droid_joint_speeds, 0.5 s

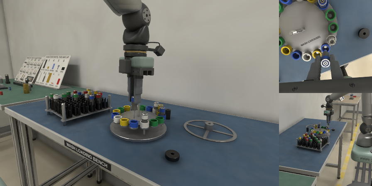R joints -23 1 -32 119 1 60 11, 412 -52 136, 0 0 -100, -34 -94 0, 18. Torso joints 437. Camera 63 -293 243, 82 53 -21, 55 -84 3

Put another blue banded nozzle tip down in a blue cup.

[0.04, 0.13, 0.00, 0.15, 0.09, -0.26, -0.09, 1.00, 0.000]
